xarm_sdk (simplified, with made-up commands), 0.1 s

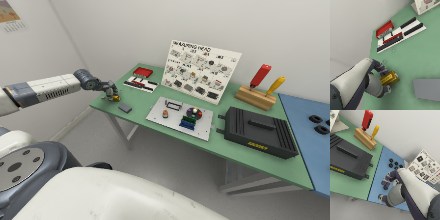R 395 -456 188, 0 0 -100, 98 -21 0, 28, tips 15 26 125, 24 68 125, 7 68 125, -10 40 66, -21 40 59. L 478 539 28, 0 0 -100, -96 -28 0, 28, tips 15 -25 124, 24 -68 125, 6 -68 125, -10 -41 65, -21 -39 59. Base. Head 23 49. Camera 122 30 507, 60 26 -76, 39 -92 0
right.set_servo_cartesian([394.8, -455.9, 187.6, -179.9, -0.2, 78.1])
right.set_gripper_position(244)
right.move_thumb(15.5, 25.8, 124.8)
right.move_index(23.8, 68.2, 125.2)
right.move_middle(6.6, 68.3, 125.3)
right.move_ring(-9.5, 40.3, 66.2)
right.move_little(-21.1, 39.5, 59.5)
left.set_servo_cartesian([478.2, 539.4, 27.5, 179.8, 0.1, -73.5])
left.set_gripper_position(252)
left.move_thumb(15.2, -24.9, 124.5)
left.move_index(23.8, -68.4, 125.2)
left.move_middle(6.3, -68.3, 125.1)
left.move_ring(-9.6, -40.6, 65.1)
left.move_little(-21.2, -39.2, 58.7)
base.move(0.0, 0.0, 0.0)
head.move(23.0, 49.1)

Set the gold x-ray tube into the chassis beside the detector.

right.set_servo_cartesian([394.8, -455.9, 187.4, -179.9, -0.2, 78.1])
right.move_thumb(15.1, 25.5, 124.8)
right.move_index(23.8, 68.3, 125.2)
right.move_little(-21.0, 39.5, 59.6)
left.set_servo_cartesian([478.7, 539.6, 28.5, 179.8, 0.1, -73.5])
left.set_gripper_position(111)
left.move_thumb(16.1, -42.2, 119.7)
left.move_index(22.8, -60.5, 123.4)
left.move_middle(6.3, -60.4, 122.4)
left.move_ring(-9.6, -40.6, 62.6)
left.move_little(-20.2, -39.1, 55.7)
head.move(22.8, 49.1)
